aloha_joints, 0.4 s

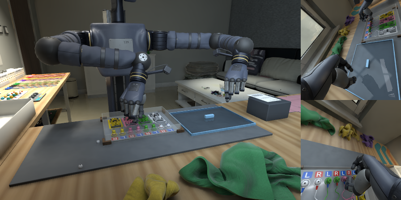R joints 85 13 -98 98 51 -99 117, 536 -19 59, 0 0 -100, 85 -53 1, 12, tips 17 28 106, 18 66 107, 6 44 74, -10 40 66, -22 39 59. L joints 85 74 -89 95 110 -55 -37, 529 358 104, 0 -1 -100, -64 77 0, 7, tips 15 -31 125, 16 -63 126, 6 -43 74, -10 -40 66, -21 -39 59. Torso joints 549. Base. Camera 1110 -147 324, -91 28 -30, 29 96 -2
[1.483, 1.298, -1.553, 1.656, 1.918, -0.961, -0.645, 0.07, 0.015, -0.031, 0.125, 0.016, -0.063, 0.126, 0.006, -0.043, 0.074, -0.010, -0.040, 0.066, -0.021, -0.039, 0.059, 1.485, 0.232, -1.703, 1.711, 0.888, -1.736, 2.037, 0.12, 0.017, 0.028, 0.106, 0.018, 0.066, 0.107, 0.006, 0.044, 0.074, -0.010, 0.040, 0.066, -0.022, 0.039, 0.059, 0.549, 0.000, 0.000, 0.000]

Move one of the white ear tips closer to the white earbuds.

[1.483, 1.298, -1.553, 1.656, 1.918, -0.962, -0.645, 0.07, 0.014, -0.031, 0.125, 0.016, -0.062, 0.126, 0.007, -0.043, 0.073, -0.010, -0.040, 0.066, -0.021, -0.039, 0.059, 1.531, 0.729, -1.773, 1.963, 0.793, -1.265, 1.501, 0.12, 0.017, 0.028, 0.107, 0.018, 0.066, 0.107, 0.006, 0.044, 0.074, -0.010, 0.040, 0.065, -0.021, 0.039, 0.059, 0.549, 0.000, 0.000, 0.000]
